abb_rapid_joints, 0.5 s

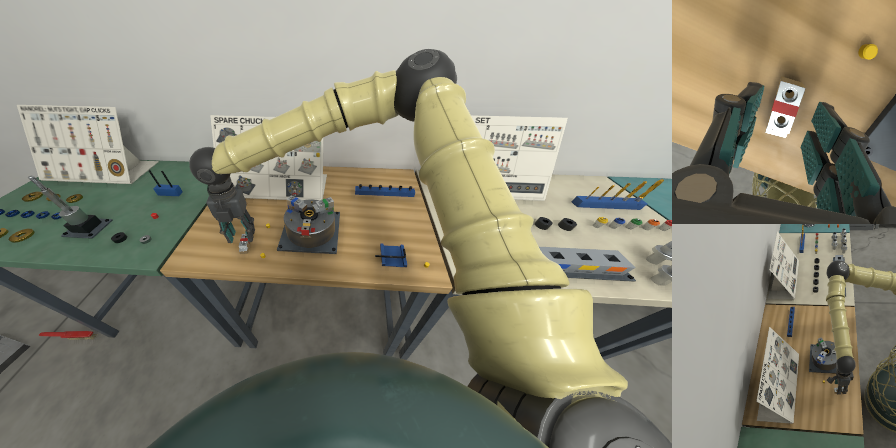R joints 113 12 67 102 -71 -69 91, 657 141 919, 1 0 -100, -16 -99 0, 48. Torso joints 575. Base. Head -15 45. Camera 129 -21 1426, 68 -18 -71, -26 -97 0
MoveAbsJ [112.9,12.5,66.9,101.7,-70.8,-68.9,90.5], vmax, fine, tool0;
g_MoveTo 48.0;
Set_torso [574.6];
Set_base [0.0,0.0,0.0];
Set_head [-15.0,45.0];

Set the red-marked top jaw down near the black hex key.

MoveAbsJ [111.6,12.0,65.5,101.5,-72.1,-67.3,90.2], vmax, fine, tool0;
g_MoveTo 38.1;
Set_base [0.1,0.0,0.0];
Set_head [-14.9,44.9];
